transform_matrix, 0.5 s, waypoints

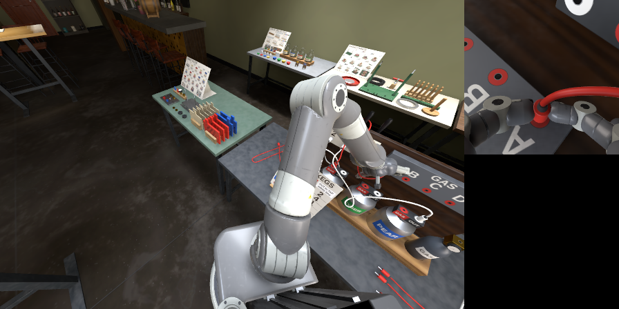R 266 -650 1049, -5 -80 -60, 62 45 -64, 11, tips 0 -18 156, 30 107 171, 0 16 158, -30 98 176. Base. Camera 14 145 1669, 62 -13 -77, -19 -98 0
matrix: -0.784 0.619 -0.045 0.266 0.401 0.449 -0.799 -0.650 -0.475 -0.644 -0.600 1.049; gripper: 0.011; thumb: 0.000 -0.018 0.156; index: 0.030 0.107 0.171; middle: 0.000 0.016 0.158; ring: -0.030 0.098 0.176
base: 0.000 0.000 0.000

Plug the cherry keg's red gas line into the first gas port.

matrix: -0.785 0.617 -0.042 0.265 0.397 0.450 -0.800 -0.651 -0.475 -0.645 -0.598 1.049; gripper: 0.000; thumb: 0.000 -0.004 0.149; index: 0.030 0.108 0.170; middle: 0.000 -0.007 0.146
base: 0.000 0.000 0.001
